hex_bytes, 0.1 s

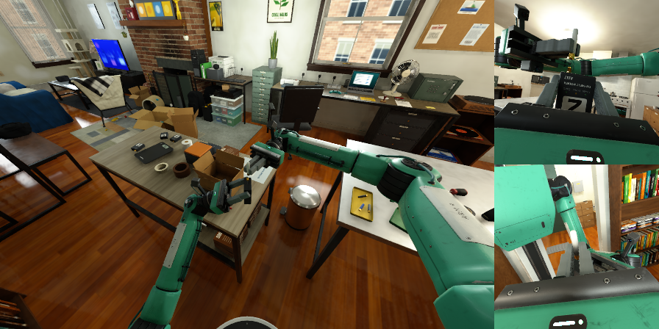R 8 343 382, -62 1 -79, -79 1 62, 9. L -5 405 363, 87 -50 -1, -1 1 -100, 54. Base. Head 0 40. Camera 709, 0 65 76, 100 0 0

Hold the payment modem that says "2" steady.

7F37FF7FE800800800F13800800800800800800993800800800800800
